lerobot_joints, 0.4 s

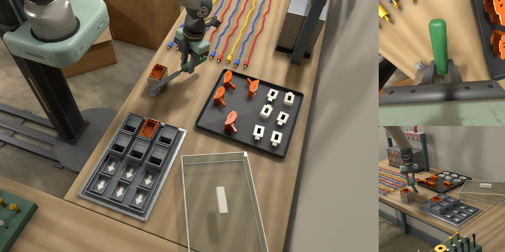R joints 20 42 34 107 -37 50 -27, 515 29 69, -9 -12 -99, 89 -45 -3, 25. Torso joints 575. Base. Camera 774 -690 814, -19 54 -82, 94 35 2
{"j1.pos": 19.5, "j2.pos": 41.5, "j3.pos": 33.7, "j4.pos": 107.4, "j5.pos": -37.2, "j6.pos": 49.7, "j7.pos": -27.5, "grip.pos": 23, "t1.pos": 575.2, "forward.pos": 0.0, "left.pos": 0.0, "turn_left.pos": 0.0}

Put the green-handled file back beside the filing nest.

{"j1.pos": 19.1, "j2.pos": 43.4, "j3.pos": 35.2, "j4.pos": 113.9, "j5.pos": -50.7, "j6.pos": 41.2, "j7.pos": -45.7, "grip.pos": 18, "t1.pos": 575.2, "forward.pos": 0.0, "left.pos": 0.0, "turn_left.pos": 0.0}
